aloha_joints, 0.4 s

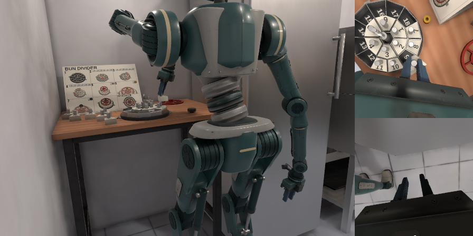R joints -9 29 -57 22 16 15 -138, 77 -428 442, 24 2 -97, 7 -100 0, 30. L joints 111 15 -122 100 -91 74 130, 477 91 987, 25 26 -93, 75 -66 1, 15. Torso joints 440. Base. Camera -743 468 1131, 91 -35 -22, -36 -93 -4
[1.939, 0.259, -2.121, 1.743, -1.581, 1.300, 2.277, 0.13, -0.151, 0.504, -0.996, 0.388, 0.281, 0.267, -2.408, 0.28, 0.440, 0.000, 0.000, 0.000]

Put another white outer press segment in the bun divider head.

[1.937, 0.298, -2.158, 1.795, -1.567, 1.318, 2.444, 0.08, -0.152, 0.504, -0.996, 0.389, 0.281, 0.266, -2.409, 0.28, 0.440, 0.000, 0.000, 0.000]
